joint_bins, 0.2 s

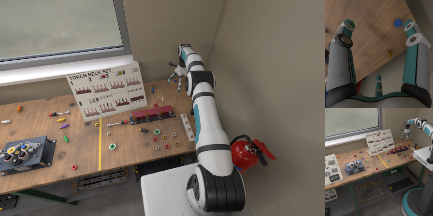R joints 12 75 35 0 70 88, 790 -153 928, 0 0 -100, -16 -99 0, 158, tips 0 -90 147, 86 -28 146, 53 72 147, -53 73 147, -86 -28 147. Torso joints 764. Base. Camera 17 169 1702, 59 -14 -80, -23 -97 0

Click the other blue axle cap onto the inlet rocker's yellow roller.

128 129 127 128 128 128 255 128 128 128 128 128 128 128 128 128 128 128 128 128 128 128 128 128 128 128
